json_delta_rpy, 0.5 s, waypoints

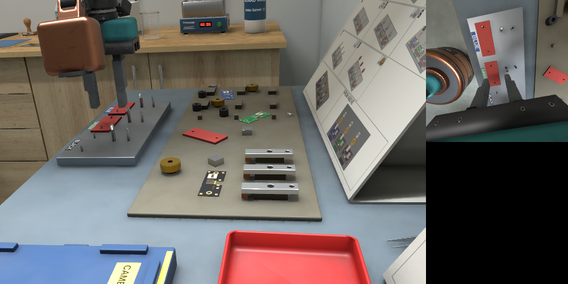R 683 1 58, 0 0 -100, 98 -18 0, 33. Camera 769 -625 230, 11 92 -38, 99 -14 -5

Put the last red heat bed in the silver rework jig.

{"arm": {"position": {"x": 117.7, "y": -57.7, "z": -3.7}, "rotation": {"roll": -0.3, "pitch": -0.1, "yaw": 41.9}, "grip": 0.34}}
